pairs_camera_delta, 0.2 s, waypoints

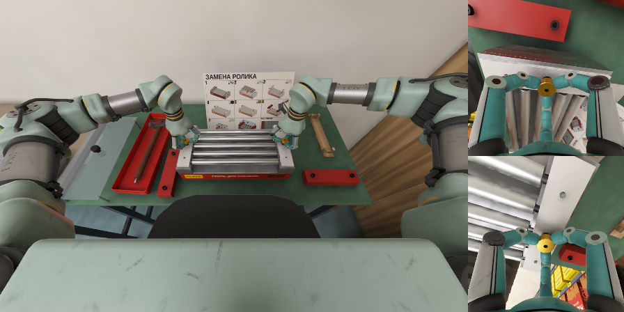R 210 -59 657, 0 54 84, 98 16 -10, 22, tips 0 -19 132, 17 8 132, -16 9 132. L -199 -57 656, 0 54 84, -62 -66 42, 22, tips 0 20 132, 16 -9 132, -16 -8 132. Base. Head 0 57. Camera 659, 0 -54 -84

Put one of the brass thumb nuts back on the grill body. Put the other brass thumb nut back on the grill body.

R: position x=+0 y=+0 z=+0 rotation rx=+0.0 ry=+21.0 rz=+32.9 grip=-15 thumb thumb_x=+0 thumb_y=+6 thumb_z=-4 index index_x=-13 index_y=-6 index_z=-8 middle middle_x=+12 middle_y=-6 middle_z=-8 | L: position x=+0 y=+0 z=+0 rotation rx=+0.0 ry=+21.1 rz=+32.2 grip=-14 thumb thumb_x=+0 thumb_y=-6 thumb_z=-3 index index_x=-11 index_y=+6 index_z=-7 middle middle_x=+12 middle_y=+6 middle_z=-7 | base forward=+0 left=+0 turn_left=+0.0 | head pan=-0.1 tilt=-0.1
